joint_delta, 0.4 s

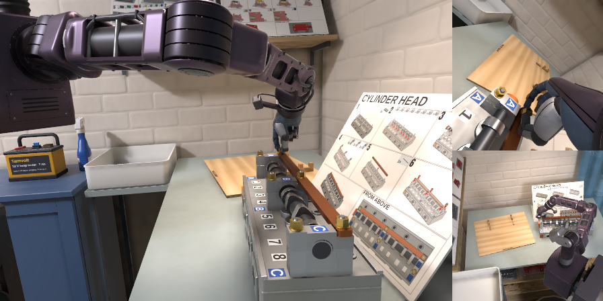R joints 63 83 -75 88 114 -51 -48, 454 -403 132, 0 0 -100, 76 65 0, 3, tips 13 28 91, 18 49 92, 5 37 59, -8 35 53, -19 34 47. Torso joints 694. Base. Camera -168 -767 294, 73 65 -21, 65 -76 -5

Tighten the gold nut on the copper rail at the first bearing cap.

R500499500496500499498501t503498500i496502500m500500499r500500500l500500500 B500500500
